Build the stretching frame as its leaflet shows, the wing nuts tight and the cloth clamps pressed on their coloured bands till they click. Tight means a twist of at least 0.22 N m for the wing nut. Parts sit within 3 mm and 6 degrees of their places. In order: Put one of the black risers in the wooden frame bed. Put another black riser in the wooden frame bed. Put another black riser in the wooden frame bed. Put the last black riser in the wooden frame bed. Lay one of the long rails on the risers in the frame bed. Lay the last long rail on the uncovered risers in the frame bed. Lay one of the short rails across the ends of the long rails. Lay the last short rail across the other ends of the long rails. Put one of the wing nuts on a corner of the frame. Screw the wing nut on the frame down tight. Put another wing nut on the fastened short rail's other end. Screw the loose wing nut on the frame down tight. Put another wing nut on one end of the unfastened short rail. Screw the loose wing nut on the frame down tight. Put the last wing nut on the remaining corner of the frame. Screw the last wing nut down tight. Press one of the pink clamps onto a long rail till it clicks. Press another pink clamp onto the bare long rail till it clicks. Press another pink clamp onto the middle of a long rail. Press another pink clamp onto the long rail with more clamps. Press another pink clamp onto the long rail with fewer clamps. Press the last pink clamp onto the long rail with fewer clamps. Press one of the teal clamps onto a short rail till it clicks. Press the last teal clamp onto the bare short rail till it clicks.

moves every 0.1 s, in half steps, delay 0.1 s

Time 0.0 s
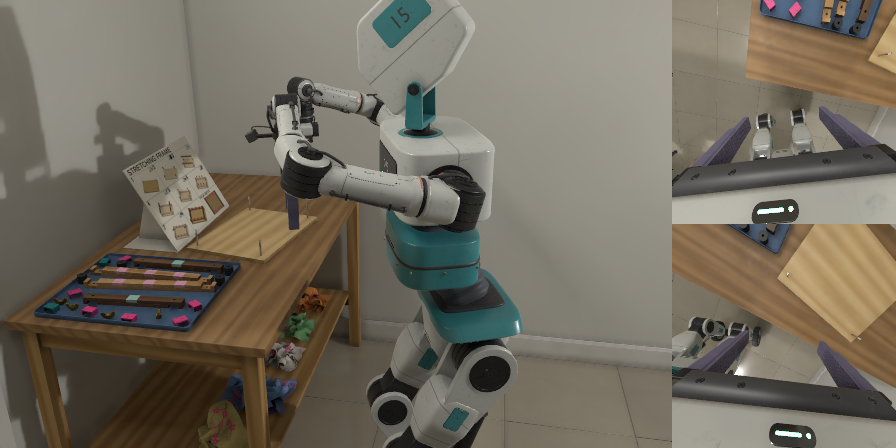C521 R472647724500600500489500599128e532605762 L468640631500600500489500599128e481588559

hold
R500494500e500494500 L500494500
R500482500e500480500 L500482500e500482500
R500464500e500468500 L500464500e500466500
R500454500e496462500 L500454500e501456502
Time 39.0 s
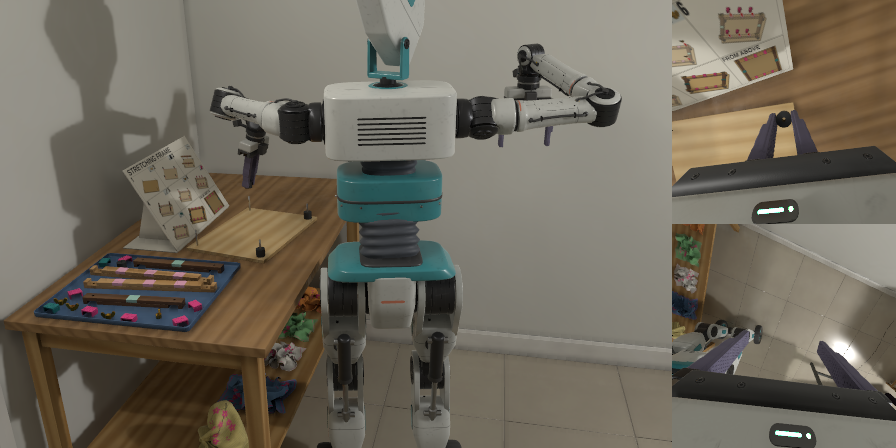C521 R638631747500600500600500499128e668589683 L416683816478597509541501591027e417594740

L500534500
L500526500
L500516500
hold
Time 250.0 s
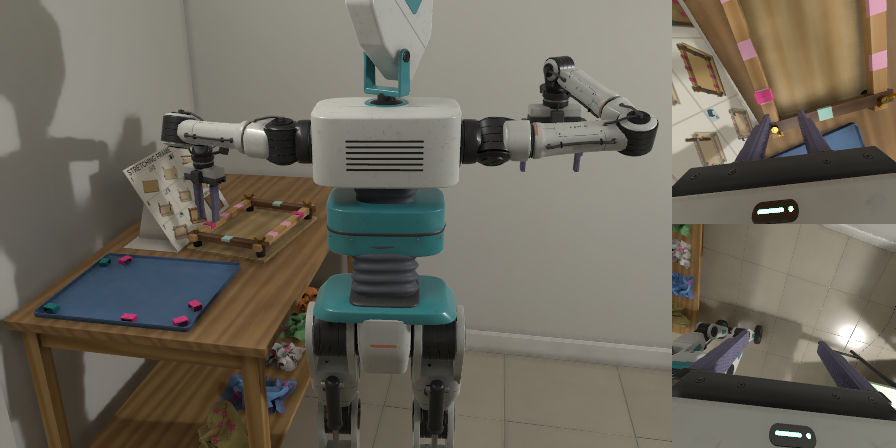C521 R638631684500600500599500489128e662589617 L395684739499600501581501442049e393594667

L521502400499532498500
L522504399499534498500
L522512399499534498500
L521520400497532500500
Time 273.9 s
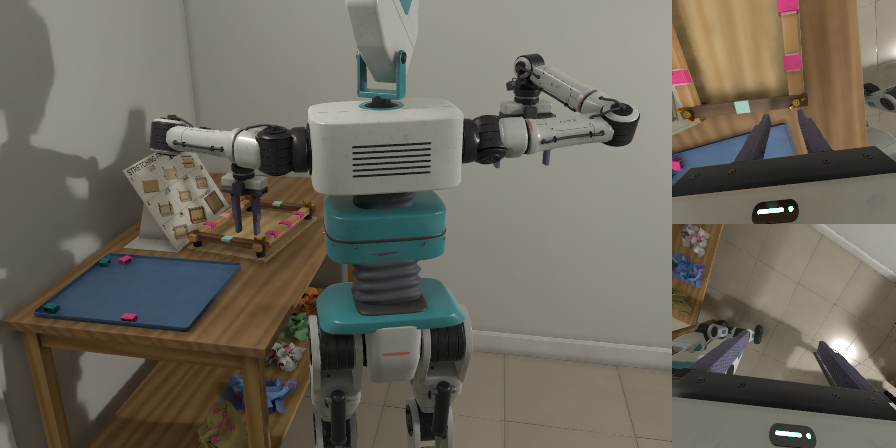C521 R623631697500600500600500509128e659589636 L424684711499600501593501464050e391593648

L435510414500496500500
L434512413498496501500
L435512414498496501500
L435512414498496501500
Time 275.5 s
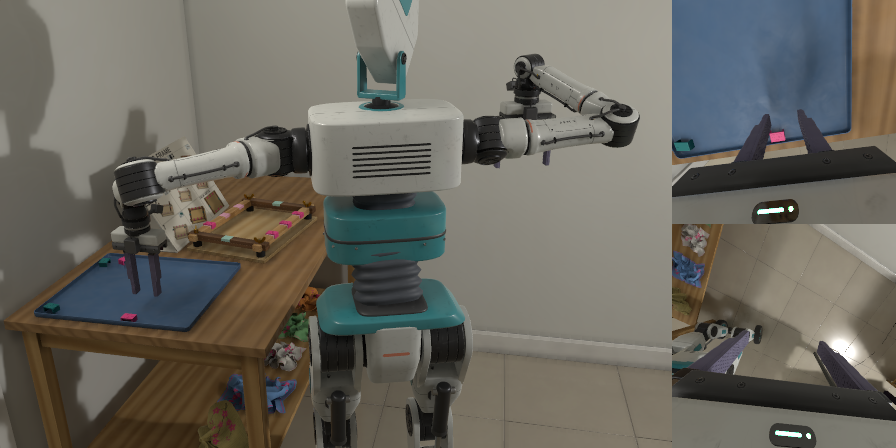C521 R623631697500600500600500509128e659589636 L367694636500600501597500475050e397597574

L460518446
L476524465498498501500
L487516487
hold
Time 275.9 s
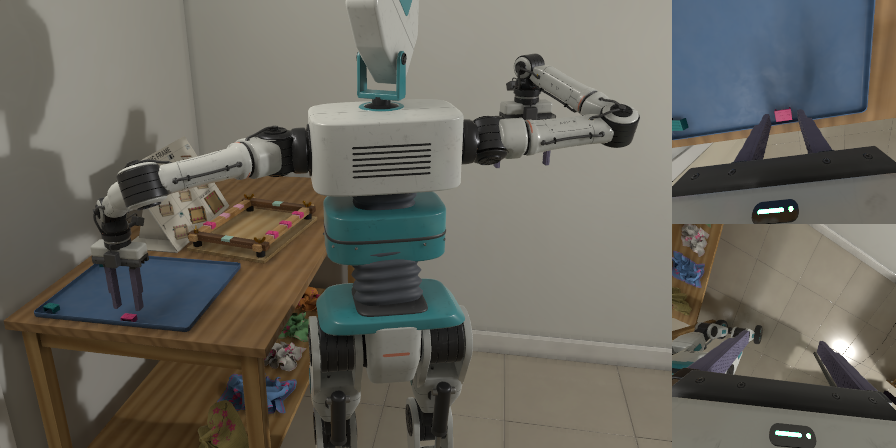C521 R623631697500600500600500509128e659589636 L361698628500600501597500476050e398597572

L500502500
hold
hold
hold
L500514500
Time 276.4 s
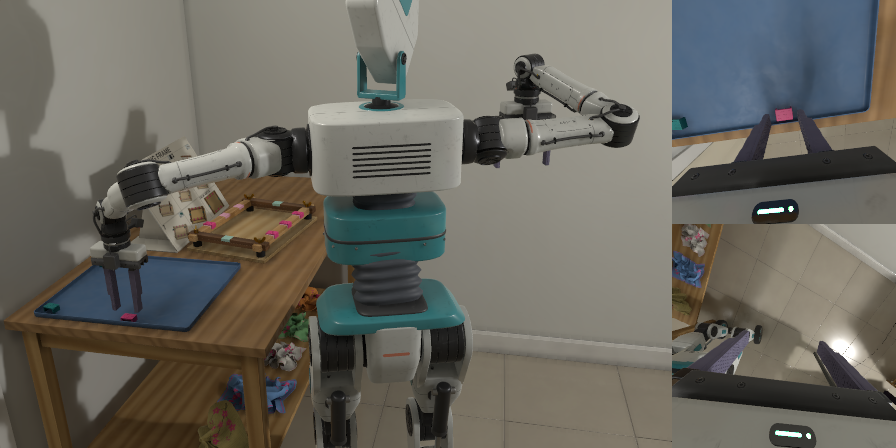C521 R623631697500600500600500509128e659589636 L361698628500600500597500476050e398597572

L500530500
L501532502
L500526500
L500514500
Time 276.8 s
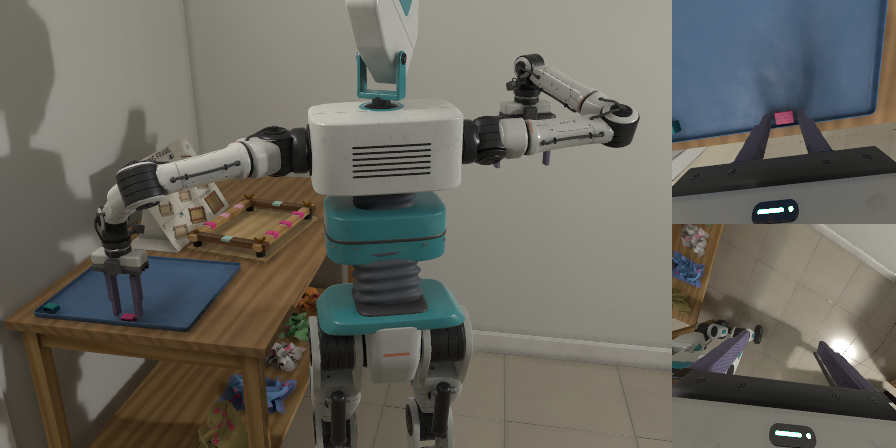C521 R623631697500600500600500509128e659589636 L361704628500600500597500476050e397598575

hold
hold
hold
L499500498500500500460
L499500498500500500460
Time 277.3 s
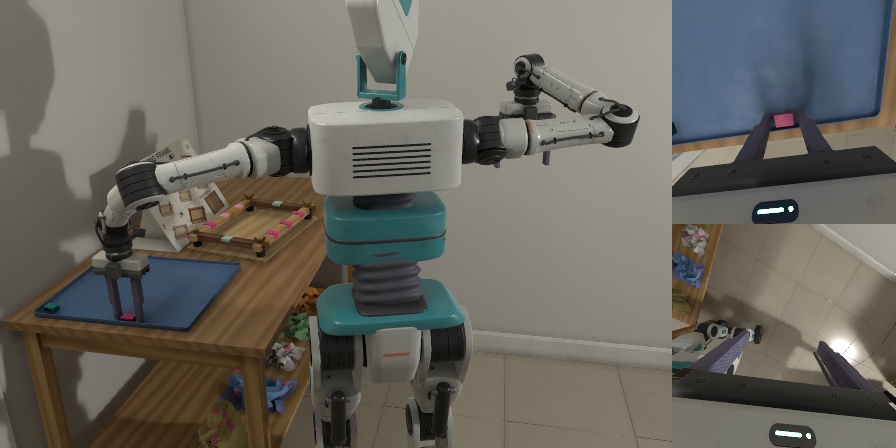C521 R623631697500600500600500509128e659589636 L361705628500600500597500476050e397598575

L500500500500500500460
hold
hold
L500500500500500500467
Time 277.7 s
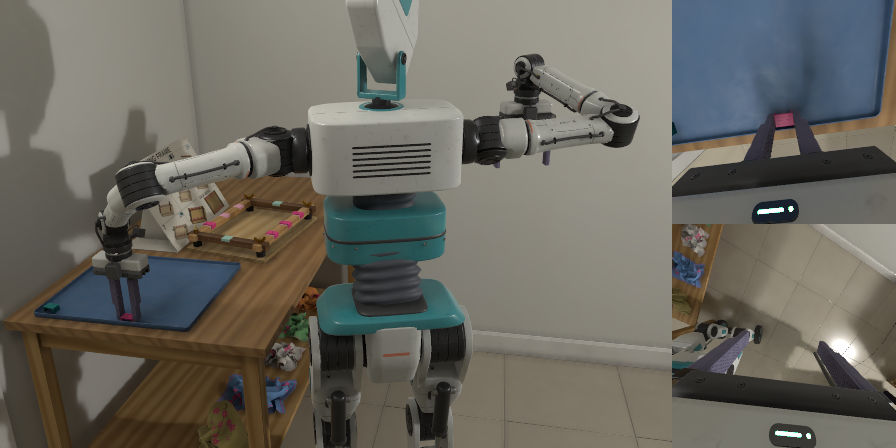C521 R623631697500600500600500509128e659589636 L361705628500600500597500476033e397598575

hold
hold
L500488500
L502468499
L501450511e509496487
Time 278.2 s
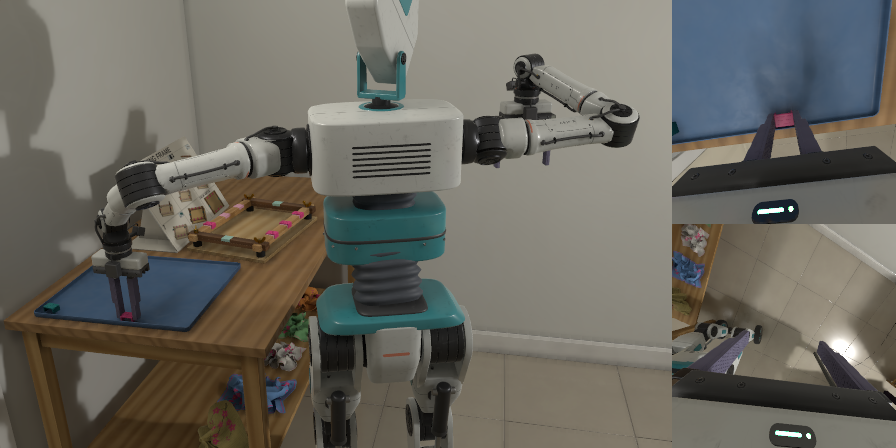C521 R623631697500600500600500509128e659589636 L361701628499600500597501477033e397597573

L502440535500498500500
L503446563
L505464589500496500500
L504474606500494500500
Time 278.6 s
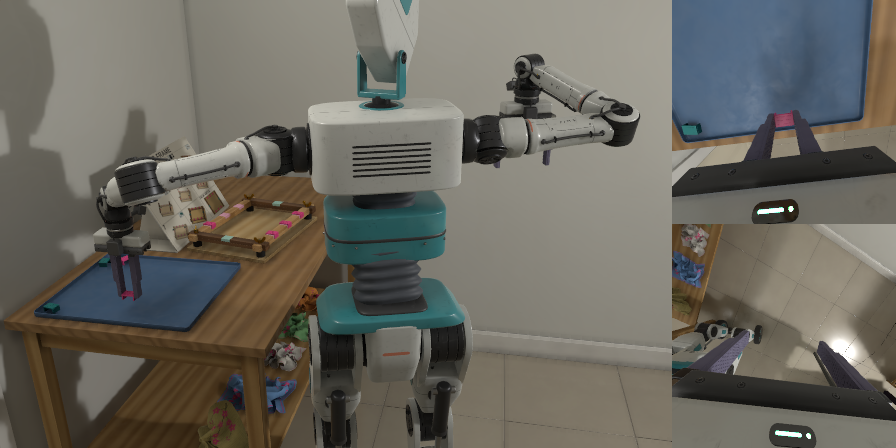C521 R623631697500600500600500509128e659589636 L361691641499600501598501478033e394596578

L504478610e464508579
L506478609500496500500
L505478607500494500500
L505478607502494499500
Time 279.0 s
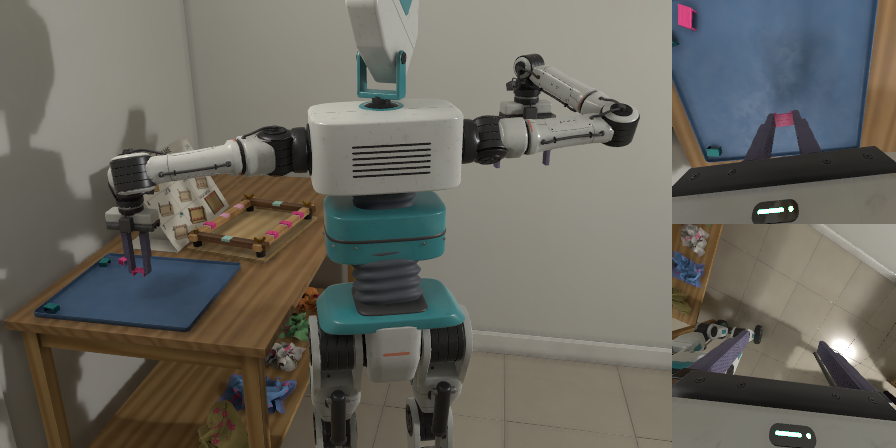C521 R623631697500600500600500509128e659589636 L362686665500600500598500482033e387596597

L506478609503496501500
L504478610501496502500
L505478607500496500500
L505478607500494500500
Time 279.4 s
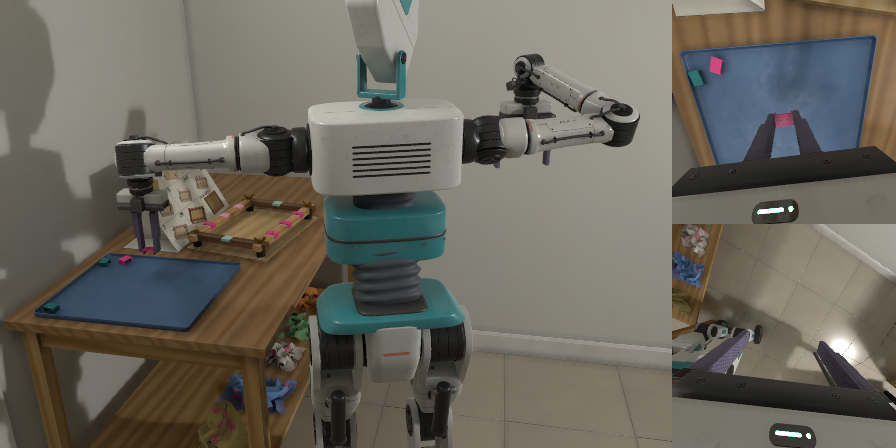C521 R623631697500600500600500509128e659589636 L363681688500600500599500486033e385595619

L503478608501494502500
L504478606501496502500e519490605
Re500500500 L505478598501496502500e528490600
L502482584e530494586
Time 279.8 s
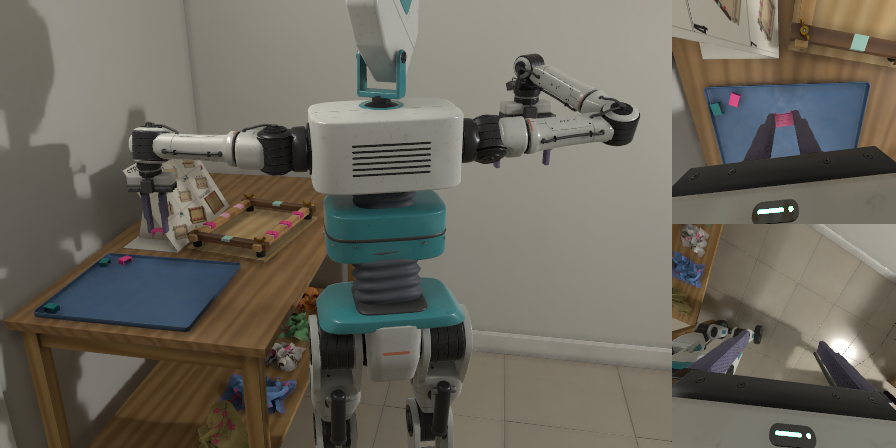C521 R623631697500600500600500509128e659588636 L364676711500600500599500490033e389593642

L501486564503498501500
L502492539503498501500
L501498515
hold
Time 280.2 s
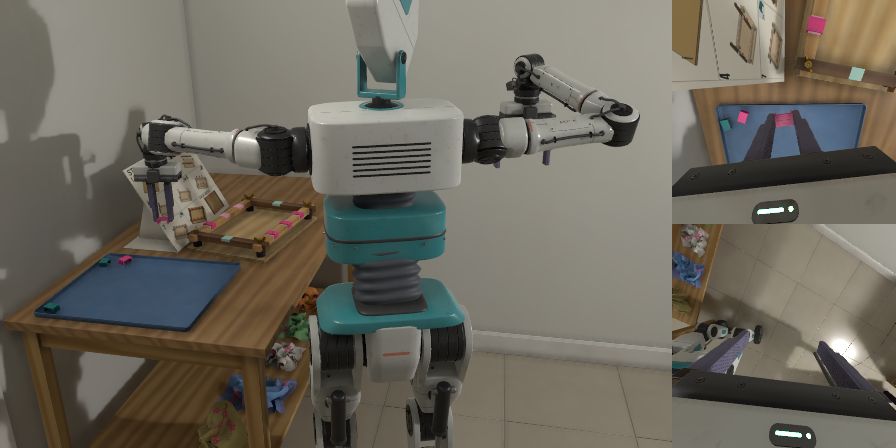C521 R623631697500600500600500509128e659589636 L365674721499600501600501491033e393593651

hold
hold
hold
B504500496
B514500483
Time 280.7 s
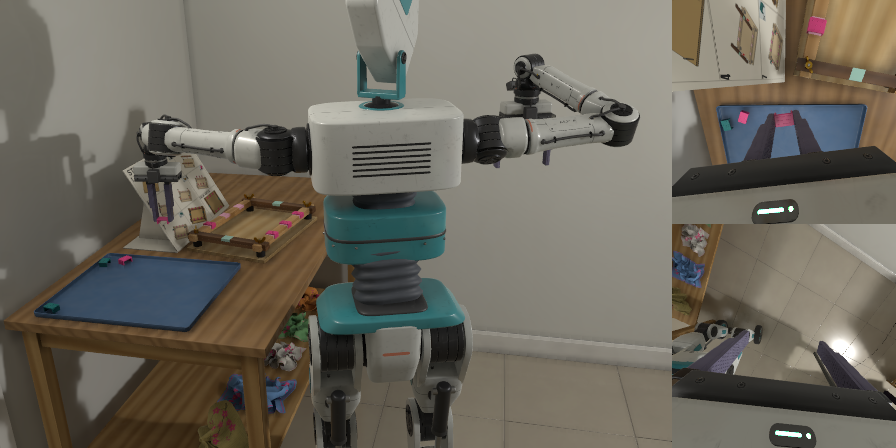C521 R623631697500600500600500509128e659589636 L365674721499600501600501491033e393593652

B527499465
R502502504 L504502507 B539498450
B548497440
R503502501 L502500503498500501500 B552497436
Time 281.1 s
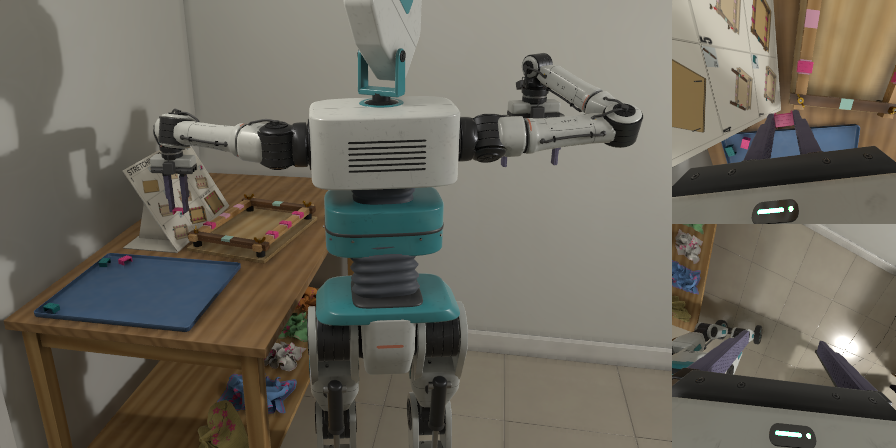C521 R632631698500600500600500498128e661588632 L379674752500600501598500479033e400593685

B550498438
B543498445
B532498458
B519499475
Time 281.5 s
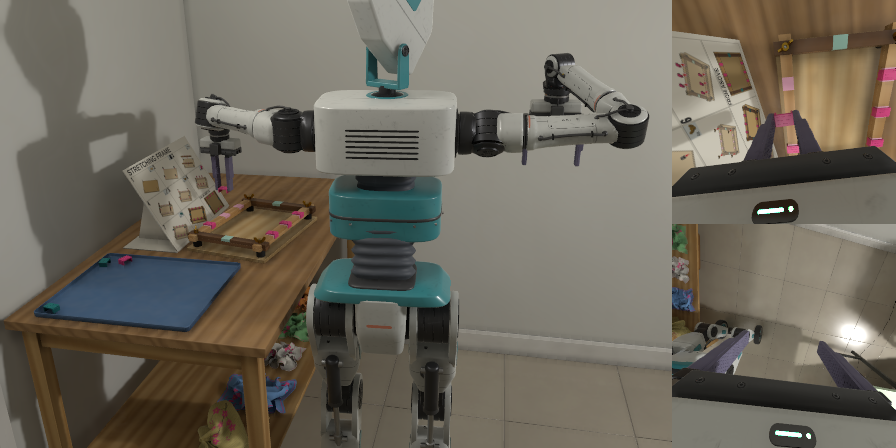C521 R646631698500600500598500480128e663588628 L406674796499600500592501462033e415593725

R497498497 L496498496
hold
L496498496
R501500501
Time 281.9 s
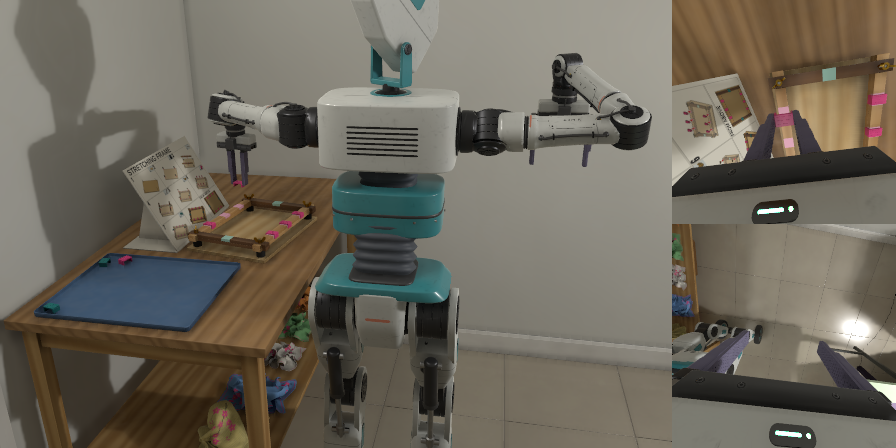C521 R648631697500600500597500477128e663588628 L410674801500600501592501460033e415593727

hold
hold
hold
hold
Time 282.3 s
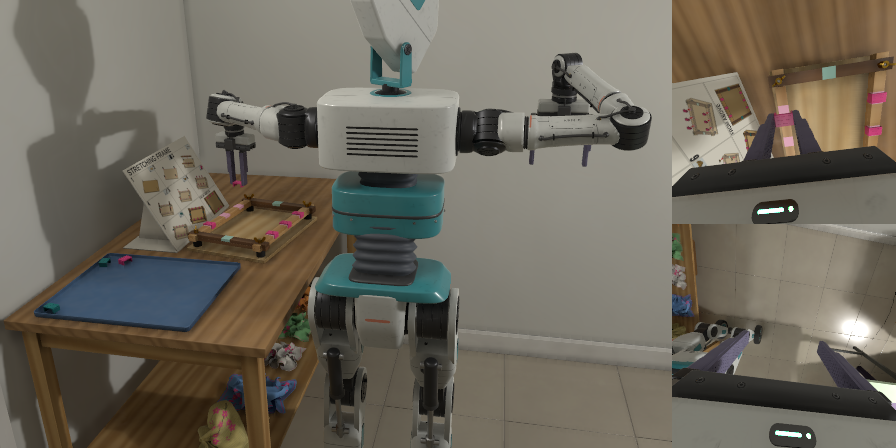C521 R648631697500600500597500477128e663589628 L411674802500600501591501460033e415593727

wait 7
L499500499
hold
hold
hold
L499518496
